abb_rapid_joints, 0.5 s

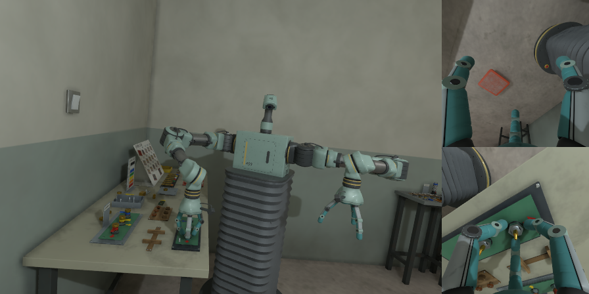R joints 95 24 -116 91 -108 78 -107, 521 -116 33, 0 0 -100, 87 -50 0, 34, tips 0 -24 147, 22 13 147, -21 13 147. L joints 74 90 -69 131 -125 115 -82, 301 423 150, 0 0 -100, 7 -100 0, 142, tips 0 82 147, 71 -41 147, -71 -41 147. Torso joints 341. Base. Camera 1314 357 488, -90 -43 -11, -44 89 11
T_ROB_R: MoveAbsJ [94.7,23.6,-115.5,91.1,-107.8,78.3,-106.7], vmax, fine, tool0;
T_ROB_R: g_MoveTo 33.7;
T_ROB_R: Set_thumb [0.0,-24.5,146.7];
T_ROB_R: Set_index [21.7,12.6,146.6];
T_ROB_R: Set_middle [-21.4,12.8,146.7];
T_ROB_L: MoveAbsJ [74.4,90.2,-69.3,131.4,-124.6,114.5,-82.4], vmax, fine, tool0;
T_ROB_L: g_MoveTo 142.1;
T_ROB_L: Set_thumb [0.0,82.0,146.6];
T_ROB_L: Set_index [71.1,-41.1,146.5];
T_ROB_L: Set_middle [-71.1,-41.0,146.5];
Set_torso [341.4];
Set_base [0.0,0.0,0.0];

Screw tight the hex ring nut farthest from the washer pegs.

T_ROB_R: MoveAbsJ [95.6,23.1,-117.1,91.1,-106.5,77.0,-124.4], vmax, fine, tool0;
T_ROB_R: g_MoveTo 32.4;
T_ROB_R: Set_thumb [0.0,-22.6,146.7];
T_ROB_R: Set_index [20.2,11.6,146.6];
T_ROB_R: Set_middle [-19.6,11.8,146.7];
